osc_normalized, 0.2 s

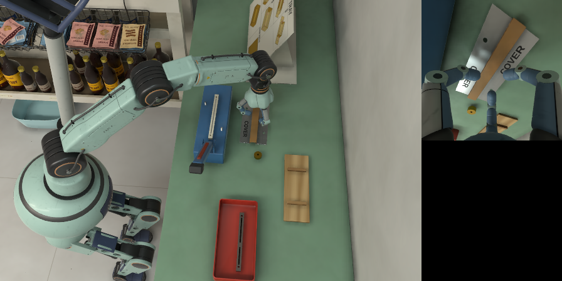R 557 258 34, 0 -1 -100, 100 -6 0, 44, tips 0 -30 132, 26 15 133, -26 15 133. Base. Camera 512 -677 1334, -7 53 -84, 100 8 -4

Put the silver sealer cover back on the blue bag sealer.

[-0.005, -0.001, -0.032, 0.000, 0.000, 0.000, 0.38, 0.000, 0.000, 0.000, 0.000, 0.000, 0.000, 0.000, 0.000, 0.000, 0.000, 0.000, 0.000]
